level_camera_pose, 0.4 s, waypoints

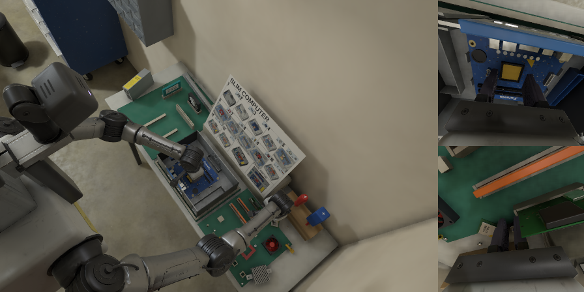R 314 1241 300, 0 100 0, -43 0 90, 13. L -21 1208 453, 0 100 0, -60 0 80, 47. Base. Camera 1254, 7 90 44, 100 -8 0
R578810325500600500457500590013 L495802363500600500440500580047 B500500500

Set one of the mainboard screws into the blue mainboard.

R578811325500600500457500590007
